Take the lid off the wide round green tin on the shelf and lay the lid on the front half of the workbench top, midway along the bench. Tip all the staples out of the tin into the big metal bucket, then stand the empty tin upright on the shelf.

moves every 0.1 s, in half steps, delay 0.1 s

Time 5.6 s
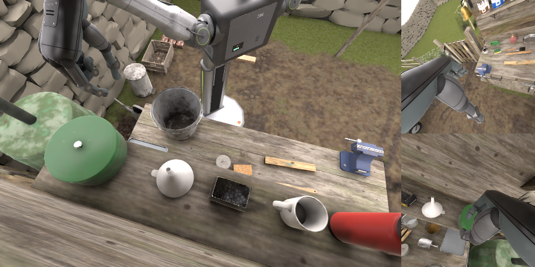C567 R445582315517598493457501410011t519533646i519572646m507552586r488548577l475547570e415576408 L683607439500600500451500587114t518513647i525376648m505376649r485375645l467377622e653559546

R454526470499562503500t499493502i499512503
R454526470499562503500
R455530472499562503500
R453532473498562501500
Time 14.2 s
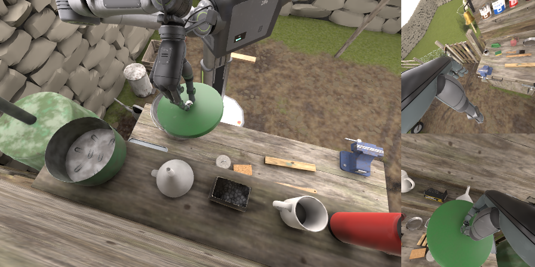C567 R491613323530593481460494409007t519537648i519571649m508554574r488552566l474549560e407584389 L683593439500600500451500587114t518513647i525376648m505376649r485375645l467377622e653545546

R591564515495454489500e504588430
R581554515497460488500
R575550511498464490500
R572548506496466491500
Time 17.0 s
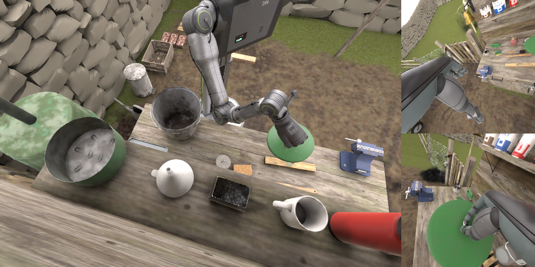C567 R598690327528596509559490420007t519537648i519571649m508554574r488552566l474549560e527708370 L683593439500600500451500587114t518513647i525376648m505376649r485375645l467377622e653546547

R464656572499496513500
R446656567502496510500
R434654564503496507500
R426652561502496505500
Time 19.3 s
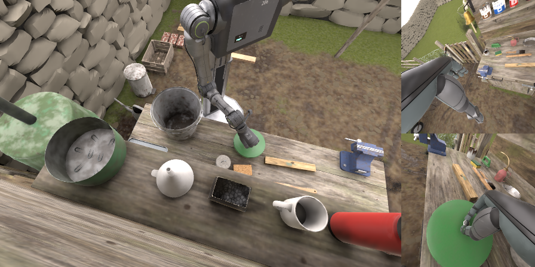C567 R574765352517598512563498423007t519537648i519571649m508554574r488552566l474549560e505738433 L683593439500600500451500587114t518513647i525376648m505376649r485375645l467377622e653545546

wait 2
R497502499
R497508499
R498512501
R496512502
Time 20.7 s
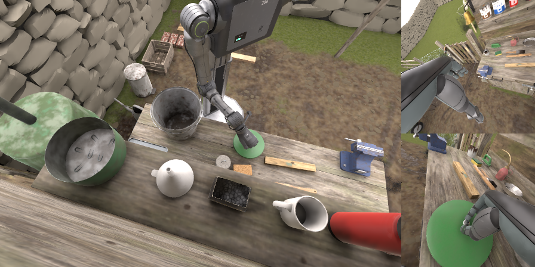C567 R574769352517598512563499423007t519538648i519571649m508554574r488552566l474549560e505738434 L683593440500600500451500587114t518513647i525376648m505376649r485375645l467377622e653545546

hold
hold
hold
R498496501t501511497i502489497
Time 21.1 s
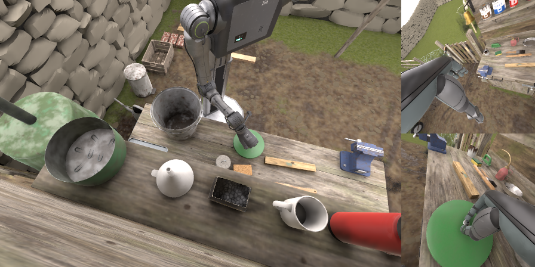C567 R574769352517598512563499423007t519538648i519571649m508554574r488552566l474549560e505738434 L683593439500600500451500587114t518513647i525376648m505376649r485375645l467377622e653545546

Rt500504499i500496499
Rt500499500i500501500
hold
Ri500501500
R496496502t500499500
R496486502t500498500i499502500
R496470502t500494500i499506500m500500502r500499502l500499502
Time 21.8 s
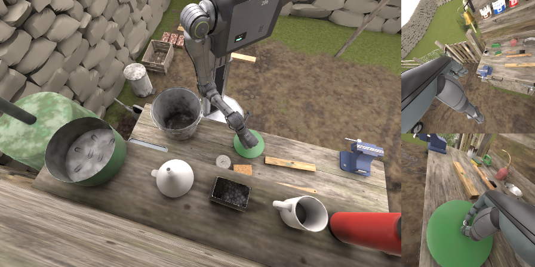C567 R574769352517598512563498423010t519535648i518573650m508554574r488552566l474549560e505738434 L683593439500600500451500587114t518513647i525376648m505376649r485375645l467377622e653545546

R498450501t500492500i500509500m500496505r500496504l501497504
R497434499t500491500i500511500m500500506r500499506l501498506
R498434501t499490500i500511500m500500505r500499504l501499504
R497444499t500490500i500511500m499500508r500501505
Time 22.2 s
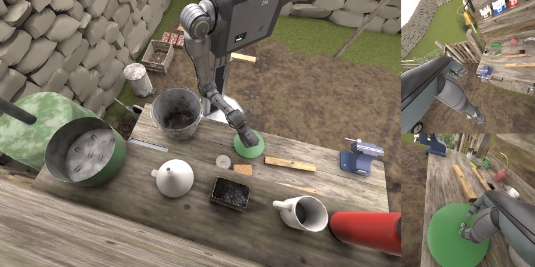C567 R574762352517598512563498423022t518527648i518582650m508551579r488549571l474547564e506737433 L683593439500600500451500587114t518513647i525376648m505376649r485375645l467377622e653545546

R498466501t500492500i500509500m499500507l500500502
Rm500500505r500500502
R496494502m500500502r500500502l500500502
Rm500500501l501500502
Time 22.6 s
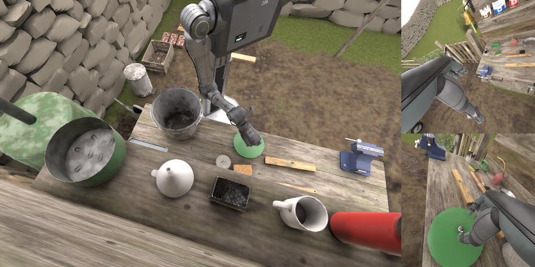C567 R574756352517598512563498423038t518517648i518594650m507552587r488549575l474547568e507737430 L683593439500600500451500587114t518513647i525376648m505376649r485375645l467377622e653545546

Rr500500502
Rr500499501l501500502
Rt500499500i500501500m500500501r500499501
Rt499493501i501509501m500501514r499500504l500499502
Rt499483501i504516501m498511537r499500529l501497517
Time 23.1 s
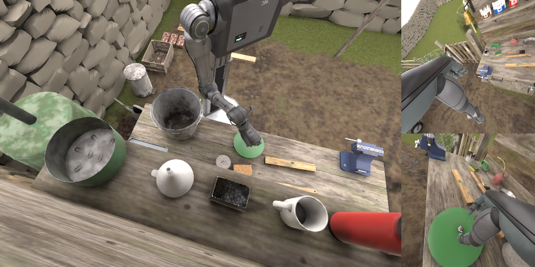C567 R574755352517598512563498423042t518514649i518598650m507551592r488549579l475546571e507737430 L683593439500600500451500587114t518513647i525376648m505376649r485375645l467377622e653545546

Rt500476499i506524499m497544554r497530560l499510545
Rt501479498i506520498m498568544r495564560l493547555
Rm500559521r498573533l491578531
Rt500495499m501528502l490563505
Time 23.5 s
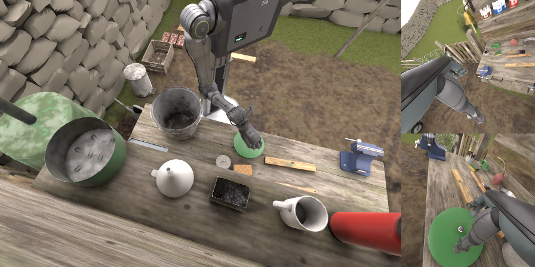C567 R574755352517598512563499423107t518490648i524623649m504606649r484593645l471574627e507737430 L683593439500600500451500587114t518513647i525376648m505376649r485375645l467377622e653545546

Rm500510499r501520498l499527494
Rl501508496
R503490497t500503501i500497501m500496500r500496499l502496502
R511474491t500506501i500493501m500491500r500491500l500493503
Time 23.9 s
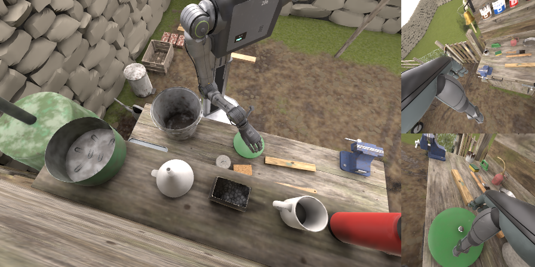C567 R574755352517598512563499423114t518488647i525623649m505623649r485623645l467619624e507737430 L683593439500600500451500587114t518513647i525376648m505376649r485375645l467377622e653545546

R527446477499502498500t500510501i500491501m500488500r500489500l500490504
R546414465497504499500t500511500i500490499m500489500r500490500l500491503
R559386455497506499500t500510500i500491499m500489500r500490500l500493502
R568366446497506499500t500510500i500490500m500490500r500489500l500492501
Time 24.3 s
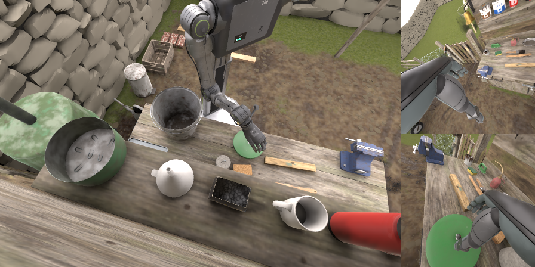C567 R580744347518598511562498422090t518501648i525610649m505608649r485609645l467607629e514735421 L683593439500600500451500587114t518513647i525376648m505376649r485375645l467377622e653545546

R568354442497506497500t500510500i500490500m500490500r500489500l500491501
R566346441495508498500t500511500i500489500m500489500r500489500l500490500
R559344439496508495500t500510500i500490500m500489500r500490500l500490500
R549340437495508493500t500510500i500490500m500489500r500490500l500489500
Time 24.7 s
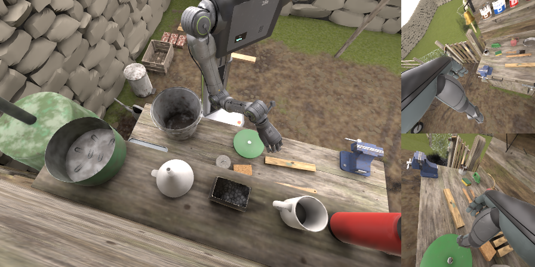C567 R590723338519598509559496420067t518512648i525598649m505596649r485597645l467595630e523729406 L683593439500600500451500587114t518513647i525376648m505376649r485375645l467377622e653545546

R533340435495506489500t500510500i500489500m500489500r500489500l500495500
R515338430496506486500t500510500i500489500m500495500r500495500l500495500
R495338428496506482500t500509500i500495500m500496500r500495500
R473338429500508480500t500504500i500496500
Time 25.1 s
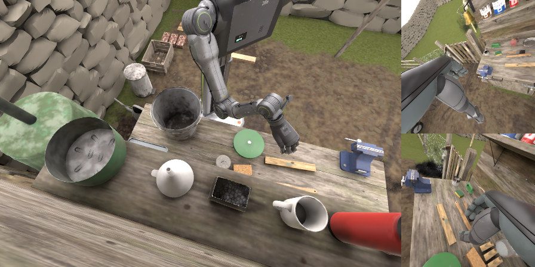C567 R596698327524597506556491417043t518525648i525585649m505585649r485586645l467587630e529716384 L683593439500600500451500587114t518513647i525376648m505376649r485375645l467377622e653546546

R448342436499508478500t500500499i500499500m500499500
R422350447501510478500t500504499i500496500m500498500
R398364462502512480500t500501500i500499500m500499500
R381384478503514481500t500503500i500498500
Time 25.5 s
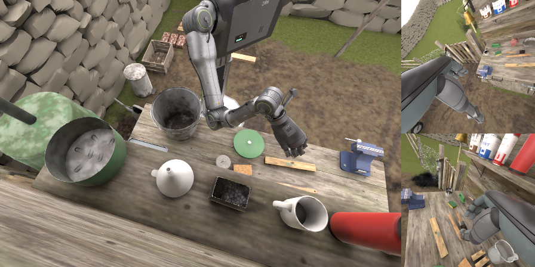C567 R589672316536593504550485415036t518529648i525582649m505582649r485584645l467586630e518700359 L683593439500600500451500587114t518513647i525376648m505376649r485375645l467377622e653546547

R372402491502516484500t500499500i500501500
R369420500503516486500
R370432507501518488500
R373442510502518490500
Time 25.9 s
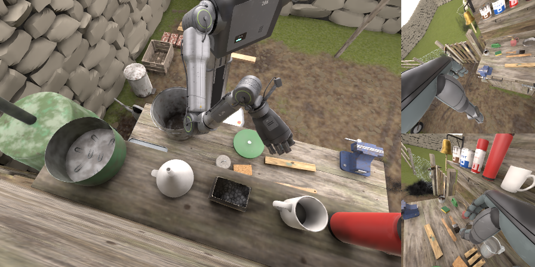C567 R569656314544590501541481411036t518529648i525582649m505582649r485584645l467586630e492687344 L683593439500600500451500587114t518513647i525376648m505376649r485375645l467377622e653546547

R377450512501520493500
R380454515502520495500
R385458516501520497500
R390460513502520499500
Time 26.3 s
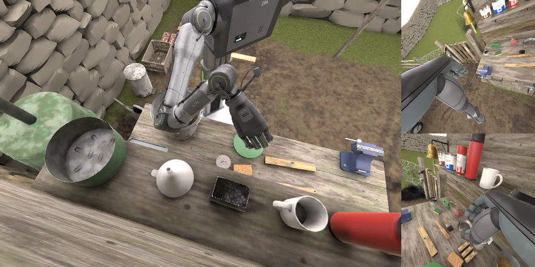C567 R547647316548588496528480406036t518528648i525582649m505582649r485584645l467586630e455668342 L683593439500600500451500587114t518513647i525376648m505376649r485375645l467377622e653546546

R394462512500522500500
R400464511501522502500
R406464509502524504500
R412466508502524504500
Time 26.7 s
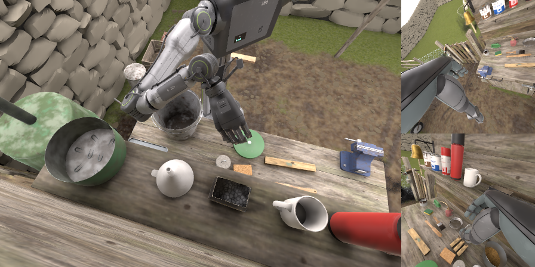C567 R532642317547588490517480404036t518528648i525582649m505582649r485584645l467586630e435653347 L683593439500600500451500587114t518513647i525376648m505376649r485375645l467377622e653546546

R415466506502524505500
R417468506501524506500
R422464506501524508500
R425464504500526509500
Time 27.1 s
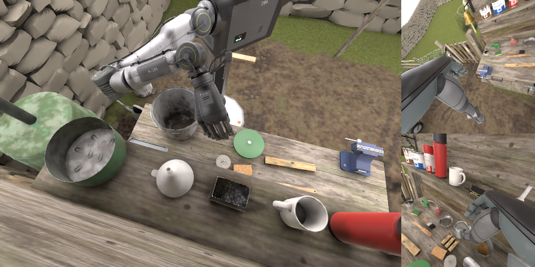C567 R518637317543589485505482402036t518528648i525582649m505582649r485584645l467586630e417632359 L683593439500600500451500587114t518513647i525376648m505376649r485375645l467377622e653546546

R427464503500526509500
R426462502500530511500
R418452503501534513500
R412440504500540515500e490378572
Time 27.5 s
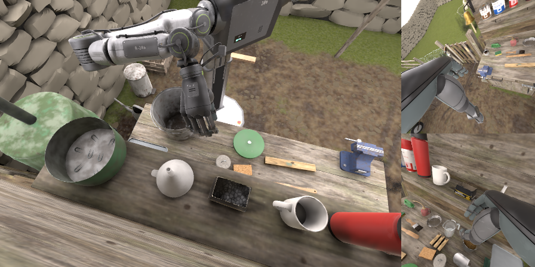C567 R505631317534592479488482402036t518528648i525582649m505582649r485584645l467586630e407605375 L683593439500600500451500587114t518513647i525376648m505376649r485375645l467377622e653545546

R403432503501544517500e496406556
R397426504502546519500
R391428500502548519500
R381430493503552521500
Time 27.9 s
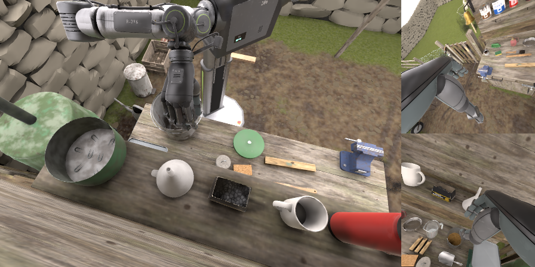C567 R491621316521594473469481407036t518528648i525582649m505582649r485584645l467586630e407593382 L683593439500600500451500587114t518513647i525376648m505376649r485375645l467377622e653545546

R374436485501556523500
R370448476502560525500
R367462466502560525500
R366478454505562526500
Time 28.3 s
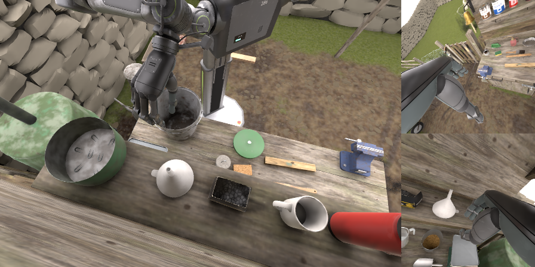C567 R470612313501596471444477420036t518528648i525582649m505582649r485584645l467586630e410576394 L682593439500600500451500587114t518513647i525376648m505376649r485375645l467377622e653545546

R363492442505560526500
R368506438504558524500
R376514441503552523500
R398516455502542519500
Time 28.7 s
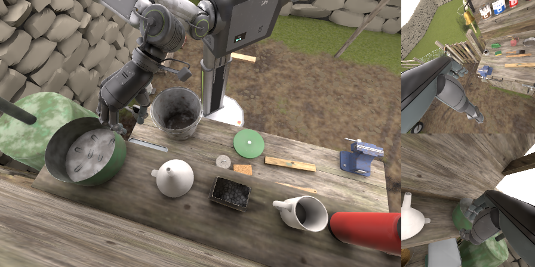C567 R448611304480595478424471441036t518528648i525582649m505582649r485584645l467586630e418564396 L683593439500600500451500587114t518513647i525376648m505376649r485375645l467377622e653545546

R424514470500530515500
R454508485500518509500
hold
hold
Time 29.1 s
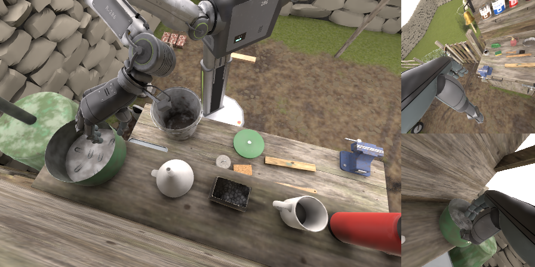C567 R435613298470594483418465455036t518528648i525582649m505582649r485584645l467586630e425561391 L682593439500600500451500587114t518513647i525376648m505376649r485375645l467377622e653546546

hold
hold
hold
hold
R498498505
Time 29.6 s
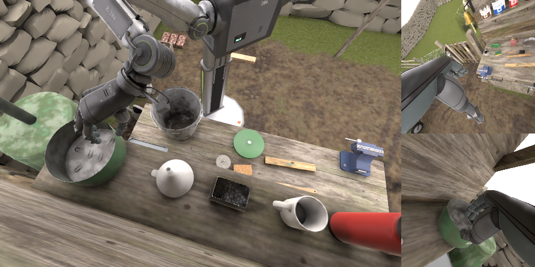C567 R435613298469594483418465455036t518528648i525582649m505582649r485584645l467586630e425561391 L683593439500600500451500587114t518513647i525376648m505376649r485375645l467377622e653546546

R499498507
hold
R501498506
hold
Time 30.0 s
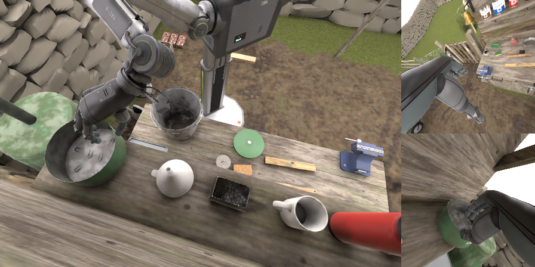C567 R435613298469594483418465455036t518528648i525582649m505582649r485584645l467586630e425561391 L683593439500600500451500587114t518513647i525376648m505376649r485375645l467377622e653546546

hold
R502514505t500502500i500496500m500497500r500496500l500496500
R503530507501500502500t500504500m500496500
R502554505
R500570504t500501500m500499500
